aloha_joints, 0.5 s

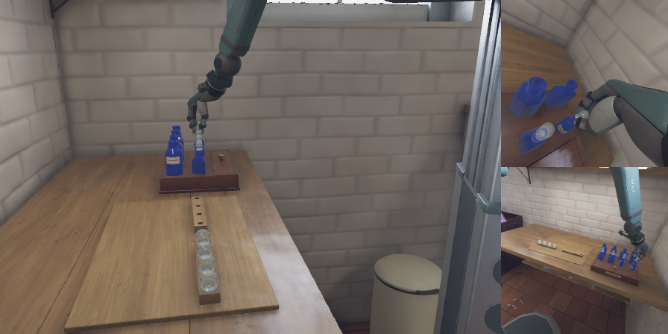R joints 29 88 62 -10 0, 658 -316 919, 5 -3 -100, 87 -49 5, 6, tips 16 36 123, 24 56 125, 7 57 125. Torso joints 947. Camera 145 840 1159, 28 -92 -28, -96 -29 0
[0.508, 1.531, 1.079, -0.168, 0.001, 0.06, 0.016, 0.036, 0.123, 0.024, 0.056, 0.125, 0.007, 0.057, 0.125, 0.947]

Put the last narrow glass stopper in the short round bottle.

[0.509, 1.592, 1.009, -0.151, 0.000, 0.00, 0.020, 0.073, 0.103, 0.019, 0.038, 0.116, 0.005, 0.038, 0.115, 0.946]
